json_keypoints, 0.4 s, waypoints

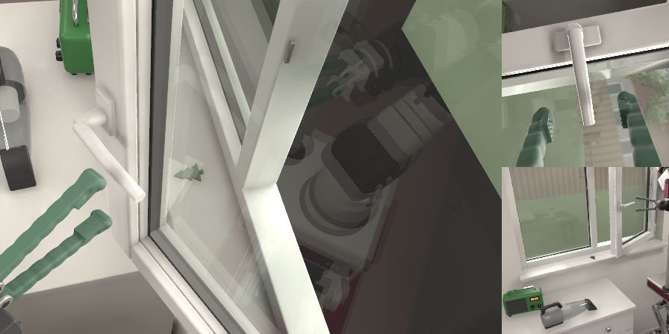R 299 181 637, 80 60 0, -2 2 100, 70. Camera 297 -119 1174, 29 49 -83, 95 -28 16
{"arm": {"points": [203.2, 109.8, 636.4, 300.4, 180.4, 591.9, 298.6, 182.5, 681.4]}}

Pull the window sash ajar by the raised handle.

{"arm": {"points": [183.6, 95.9, 637.8, 280.7, 166.5, 593.2, 278.9, 168.8, 682.8]}}
